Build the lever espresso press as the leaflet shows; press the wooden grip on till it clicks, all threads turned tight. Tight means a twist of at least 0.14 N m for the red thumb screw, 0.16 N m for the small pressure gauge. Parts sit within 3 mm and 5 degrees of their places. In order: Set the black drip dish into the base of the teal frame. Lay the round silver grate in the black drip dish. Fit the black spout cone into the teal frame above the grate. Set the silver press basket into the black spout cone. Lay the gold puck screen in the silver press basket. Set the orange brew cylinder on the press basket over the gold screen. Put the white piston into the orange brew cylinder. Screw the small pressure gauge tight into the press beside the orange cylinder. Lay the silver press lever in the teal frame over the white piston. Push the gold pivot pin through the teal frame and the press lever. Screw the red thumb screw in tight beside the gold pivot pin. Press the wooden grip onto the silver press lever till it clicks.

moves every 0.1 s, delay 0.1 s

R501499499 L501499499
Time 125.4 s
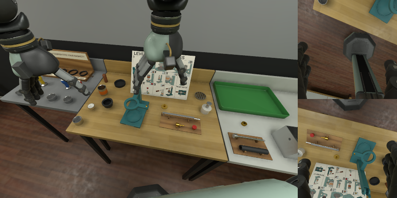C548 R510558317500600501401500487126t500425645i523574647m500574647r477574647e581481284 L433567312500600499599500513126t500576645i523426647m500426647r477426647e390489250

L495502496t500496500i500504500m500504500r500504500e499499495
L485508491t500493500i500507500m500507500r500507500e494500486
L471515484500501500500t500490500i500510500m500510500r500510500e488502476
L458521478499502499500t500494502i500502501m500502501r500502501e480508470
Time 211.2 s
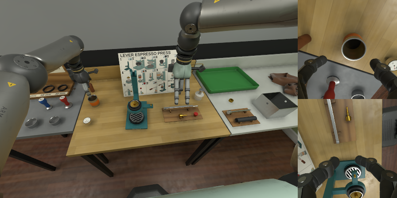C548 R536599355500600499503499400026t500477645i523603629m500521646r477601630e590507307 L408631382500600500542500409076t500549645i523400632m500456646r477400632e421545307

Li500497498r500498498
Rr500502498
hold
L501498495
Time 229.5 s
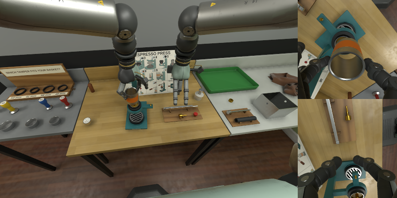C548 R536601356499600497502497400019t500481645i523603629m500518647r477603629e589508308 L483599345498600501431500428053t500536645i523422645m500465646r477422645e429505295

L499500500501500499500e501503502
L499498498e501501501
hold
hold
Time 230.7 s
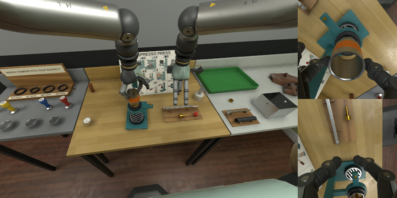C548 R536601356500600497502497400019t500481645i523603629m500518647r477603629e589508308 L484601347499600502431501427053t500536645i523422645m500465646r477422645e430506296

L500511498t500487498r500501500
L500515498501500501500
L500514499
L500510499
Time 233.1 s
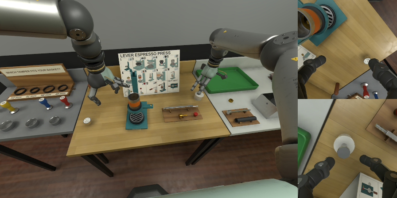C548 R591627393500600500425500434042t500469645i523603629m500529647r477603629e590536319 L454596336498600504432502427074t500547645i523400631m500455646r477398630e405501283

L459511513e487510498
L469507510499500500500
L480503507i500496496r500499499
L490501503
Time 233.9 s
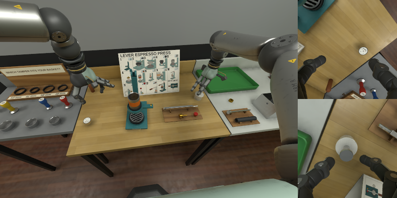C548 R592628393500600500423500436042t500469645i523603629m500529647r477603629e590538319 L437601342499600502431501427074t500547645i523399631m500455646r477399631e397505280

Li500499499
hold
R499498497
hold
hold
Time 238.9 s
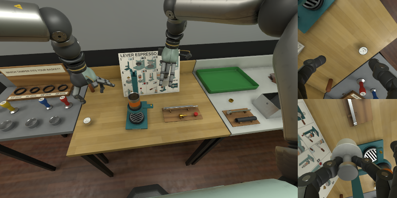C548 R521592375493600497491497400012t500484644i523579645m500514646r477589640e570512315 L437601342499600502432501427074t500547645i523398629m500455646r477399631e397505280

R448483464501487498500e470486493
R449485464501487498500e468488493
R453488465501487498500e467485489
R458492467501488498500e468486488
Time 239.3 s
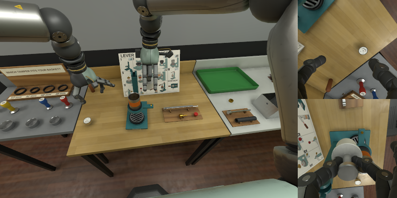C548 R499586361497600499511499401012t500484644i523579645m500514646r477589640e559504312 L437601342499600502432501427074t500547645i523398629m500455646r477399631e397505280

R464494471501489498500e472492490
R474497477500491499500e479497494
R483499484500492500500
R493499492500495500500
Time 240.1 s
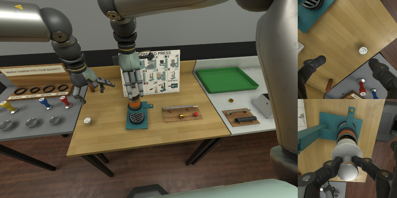C548 R483584349501600500529500404012t500484644i523579645m500514646r477589640e546499306 L437601342499600502432501427074t500547645i523398629m500455646r477399631e398505280

hold
R502503499
R503511499499500500500
R503516499
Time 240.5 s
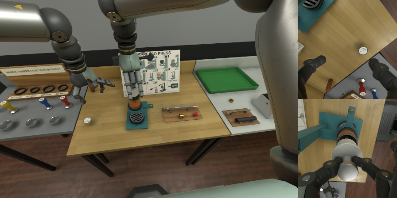C548 R483586349501600499529499404012t500484644i523579645m500514646r477589640e546500307 L437601342499600502432501427074t500547645i523398629m500455646r477399631e398505281

R502514499
R501510498500500500500
R501508498
R502509498
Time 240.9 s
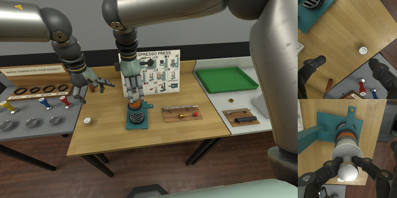C548 R483591349501600499529498404012t500484644i523579645m500514646r477589640e546503309 L437601342499600502432501427074t500547645i523398629m500455646r477399631e398505280

R502512498
R502512499
hold
hold
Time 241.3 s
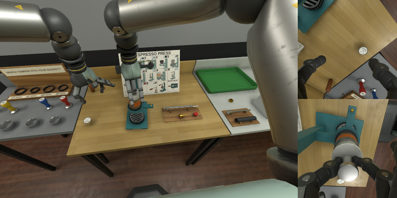C548 R484595349501600499529499404011t500484644i523579645m500514646r477589640e547505311 L437601343499600502432501427074t500547645i523398629m500455646r477399631e398506281

hold
R501508498
R501514498
R502517498
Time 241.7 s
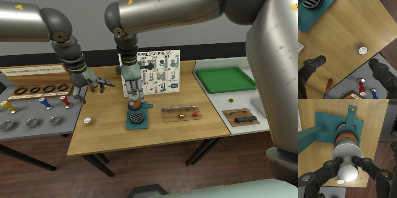C548 R483596349501600499529499404011t500484644i523579645m500514646r477589640e547505311 L437601343499600502432501427074t500547645i523398629m500455646r477399631e398506281

R502516499
R501511498
R501506498
hold
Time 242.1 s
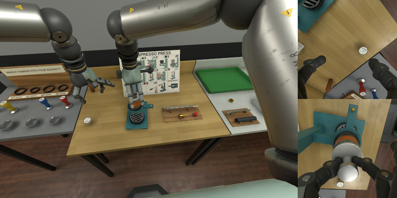C548 R483600349501600499529499404011t500484644i523579645m500514646r477589640e547508313 L437601343499600502432501427074t500547645i523398629m500455646r477399631e398506281

hold
R502503498t500511496i500499500m500482492 L492507498
R502501498t500504499i500499500m500494498 L482517497
R501500499t500499500i500501500m500500501 L470529495e477525499
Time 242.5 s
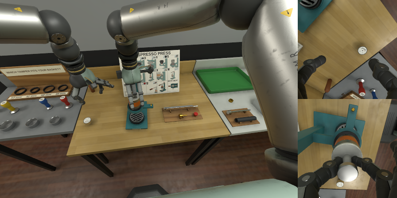C548 R483600349500600499529499404012t500484644i523578645m500514646r477589640e546508313 L434603342499600502432501427074t500547645i523398629m500455646r477399631e396506281

R501498499i500501500m500501500 L461536494
L459538493e472532494
R501497498t500499499m500500499 L465532494e478529495
R502492498t500497499m500502499 L474524494e485521496
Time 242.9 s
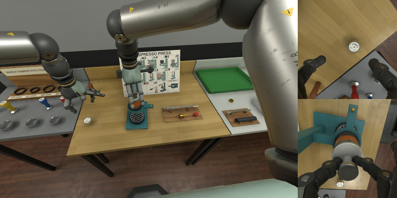C548 R484600349501600499529498404016t500482644i523579645m500516647r477589640e547507312 L419618340500600502432501427074t500547645i523398629m500455646r477399631e386517278

R502485498t500492500i500508496m500508500r500505497 L484515496
R502477499t500488501i500514492m500511500r500507495 L493507497
R501472499500499500500t500487501i500515491m500512500
R496471496500494500500t500489500i500513491m500508500 L501499499
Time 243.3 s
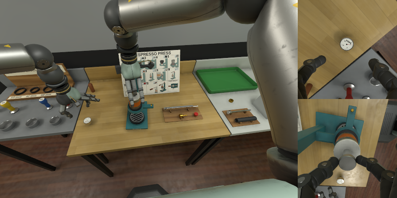C548 R484592349501600499529498404032t500474644i523588640m500524646r477593637e547505310 L412624339500600502432501427074t500547645i523398629m500455646r477399631e381523276

R491478493500487500500t500495500i500511492r500504496
R485494491501482501500t500499500i500508493r500504496
R482511489501480501500
R486519491500485501500i500502498r500505496
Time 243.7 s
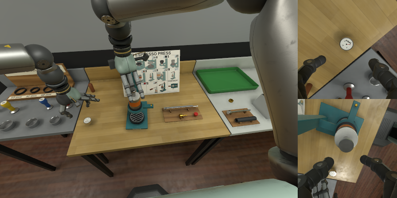C548 R478587346500600500548499412045t500467645i523601631m500530646r477595636e543500307 L412625339499600502432501427074t500547645i523398629m500455646r477399631e381524276

R492518494500490501500i500504496
R498511497i500504496
Rr500504496
Ri500504496r500504496
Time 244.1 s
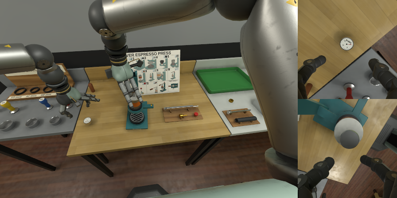C548 R475593344500600499559500419044t500468645i523599632m500530646r477599632e541503307 L412625339499600502432501427074t500547645i523398629m500455646r477399631e381523276

Ri500504496
hold
hold
R502499500i500504496
R503500500 L503498500
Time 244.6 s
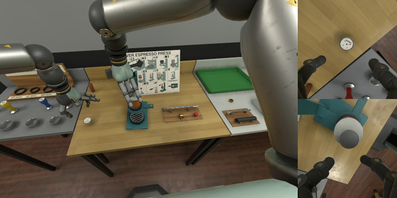C548 R475593344500600500559500419044t500468645i523599633m500530646r477599633e541503308 L412624339499600502432501427074t500547645i523398629m500455646r477399631e381523276

R503500500
Ri500504496 L502499499
R502499499
hold
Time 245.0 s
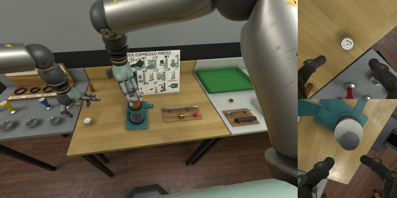C548 R475593345500600500559500419044t500468645i523598633m500530646r477599633e541503308 L412624339499600502432501427074t500547645i523398629m500455646r477399631e381523276

Ri500502498r500502498
Rt500492503i500497502m500509503r500497502
Rt500476505i500489508m500523504r500488508
Rt500466502i500482510m500536501r500486509
Rt500464498i500486508m500535498r500483509
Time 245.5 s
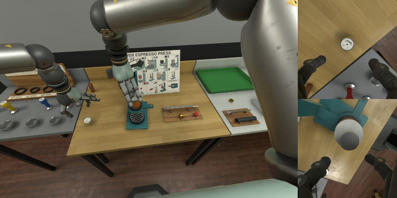C548 R475593345500600500559500419071t500456649i523589640m500544650r477589640e541503308 L412624339499600502432501427074t500547645i523398629m500455646r477399631e381523276

Ri500492503m500523496r500490504
Rt500485496i500499499r500496500
hold
Rr500502497
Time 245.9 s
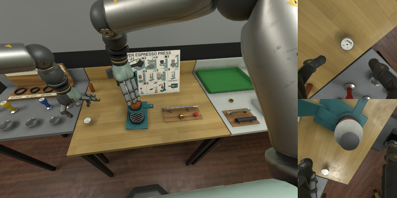C548 R475593345500600500559500419126t500427646i523575648m500573647r477573649e541503308 L412624339499600502432501427074t500547645i523398629m500455646r477399631e381523276

Ri500499499r500501498 B501501502
B506505512
B515511529
L498500500500500500500 B524518546
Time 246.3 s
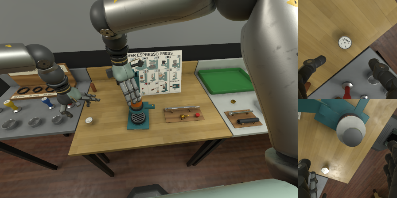C548 R475593345499600500559500419126t500425645i523574646m500574647r477573646e541503308 L412624339499600502432501427074t500547645i523398629m500455646r477399631e381524278

R495501502500500499500 B530524558
B533528564
L497501499 B532527563
R502497495 B529525559
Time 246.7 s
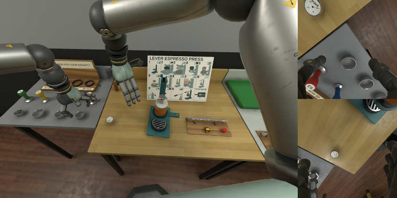C548 R475594345500600499559499419126t500424645i523574646m500574647r477573646e544503304 L412625339499600502432501427074t500547645i523398629m500455646r477399631e385523277

B523519547
B515512531
B506505513
hold
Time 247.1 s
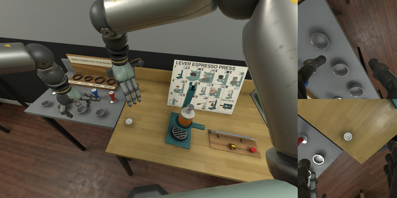C548 R476593344501600500559499419126t500424645i523574646m500574647r477573646e544502307 L414625339500600502431501427074t500547645i523398629m500455646r477399631e383523276

hold
hold
hold
R497501500
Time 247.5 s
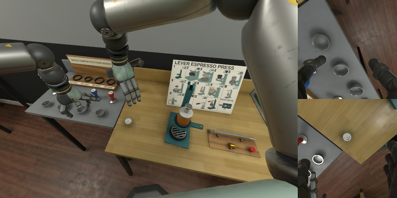C548 R475593345500600500559500419126t500424645i523574646m500574647r477573646e540503308 L412624339499600502431501427074t500547645i523398629m500455646r477399631e380523277

hold
hold
hold
hold
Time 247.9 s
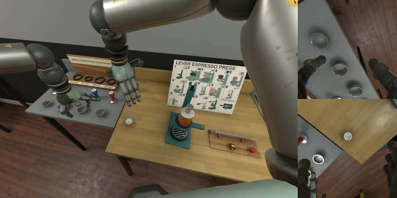C548 R475593345500600500559500419126t500424645i523574646m500574647r477573646e541503308 L413624339499600502432501427074t500547645i523398629m500455646r477399631e381523276

R501505498t500502500i500498500m500498500r500497500
R500512498t500506500i500494500m500495500r500494500
R499519498t500509500i500491500m500492500r500491500
R500523498t500510500i500490500m500490500r500490500
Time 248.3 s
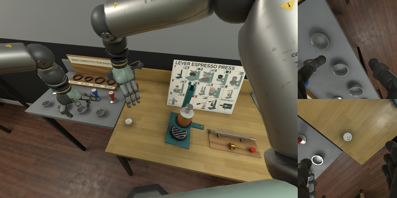C548 R475597345500600500559500419124t500428645i523569647m500570647r477569646e541504309 L412624339499600502431501427074t500547645i523398629m500455646r477399631e381523276

R500528497t500510500i500490500m500489500r500490500
R500531497t500509500i500490500m500489500r500489500
R499533496t500507500i500489500m500489500r500489500
R498534496t500506500i500489500m500489500r500488500
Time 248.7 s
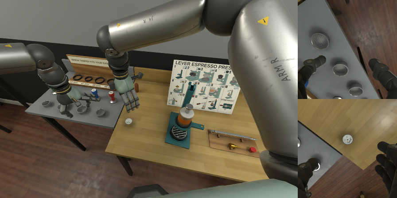C548 R474610344500600500558499419099t500439645i523557647m500557647r477556646e540510312 L412624339499600502431501427074t500547645i523398629m500455646r477399631e381523276

R498535496t500506500i500488500m500489500r500489500
R499534497t500507500i500488500m500489500r500488500
R499533497t500508499i500489500m500489500r500495500
R500529498t500509499i500495500m500495500r500495500
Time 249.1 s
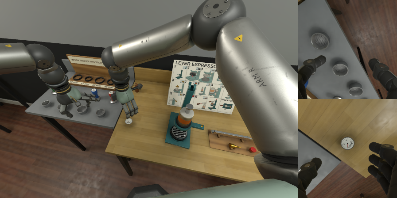C548 R473625343500600500559499419080t500446645i523543647m500544647r477542646e537519316 L412624339499600502431501427074t500547645i523398629m500455646r477399631e381523276

R500524498t500510500i500496500m500495500r500496500
R500520497t500511500
R501516497t500501500m500498500r500499500
R501512498t500505500i500495500m500495500r500495500
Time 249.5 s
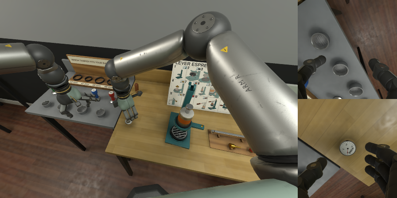C548 R473635342500600500559500419064t500456645i523538647m500538647r477539646e535527318 L412624339499600502431501427074t500547645i523398629m500455646r477399631e381523276

Rt500501500i500499500m500499500r500499500
Rt500501500
Rt500507500i500498500m500498500r500497500
Rt500501500i500501500m500501500r500501500
